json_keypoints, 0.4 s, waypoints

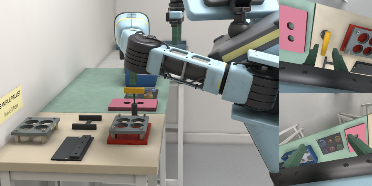R 375 -398 247, 0 0 -100, 0 100 0, 110. L 488 -74 146, 0 0 -100, -12 99 0, 36. Base. Camera 127 1398 511, 22 -94 -26, -98 -22 -2
{"right": {"points": [374.9, -398.0, 366.9, 375.0, -463.1, 247.0, 375.0, -333.1, 246.9]}, "left": {"points": [488.4, -74.9, 266.3, 484.9, -46.5, 146.4, 491.4, -102.5, 146.2]}, "base": [0.0, 0.0, 0.000]}

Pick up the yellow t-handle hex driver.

{"right": {"points": [374.9, -398.2, 366.9, 374.9, -463.2, 246.9, 374.9, -333.2, 246.9]}, "left": {"points": [487.8, -75.6, 201.8, 484.2, -48.2, 81.7, 490.6, -104.2, 82.0]}, "base": [0.0, -0.1, 0.000]}
